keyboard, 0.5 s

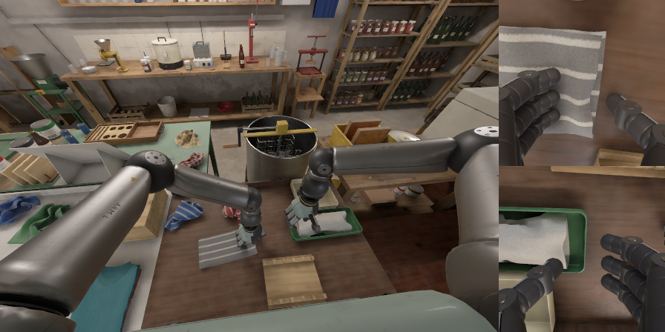R 197 628 298, 1 100 -1, -98 1 -22, 38, tips 0 -28 145, 23 27 147, 0 27 147, -23 27 147. L 5 759 268, 1 100 0, 98 -1 21, 45, tips 0 33 145, 23 -29 146, 0 -30 146, -23 -29 146. Base. Camera 777, 0 73 69, 100 0 0

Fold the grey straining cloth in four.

R> x1 L> x1 thumb 0 -2 0 index 0 3 1 middle 0 4 1 ring 0 3 1
